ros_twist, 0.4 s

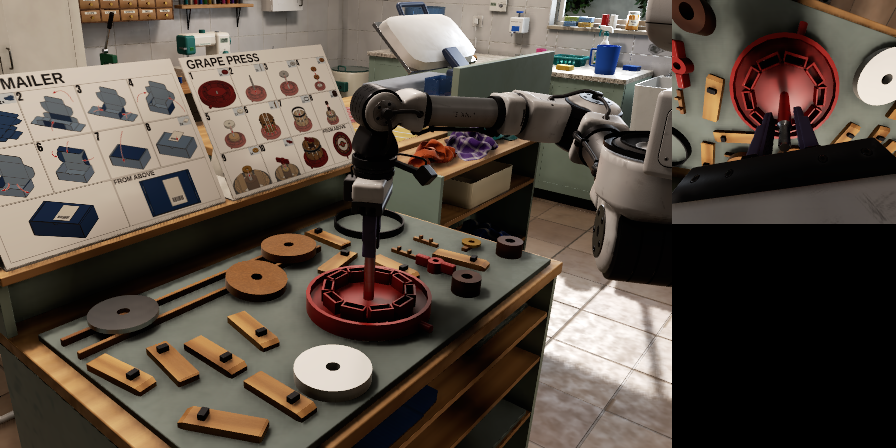R 642 -11 1010, 0 0 -100, -47 88 0, 27. Base. Camera 94 712 1412, 61 -70 -37, -75 -66 2

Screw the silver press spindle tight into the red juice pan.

twist: {linear: {x: 0.000, y: -0.001, z: -0.002}, angular: {x: 0.00, y: 0.00, z: 2.08}}
gripper: {position: 0.027}
cmd_vel: {linear: {x: 0.000, y: 0.000}, angular: {z: 0.000}}
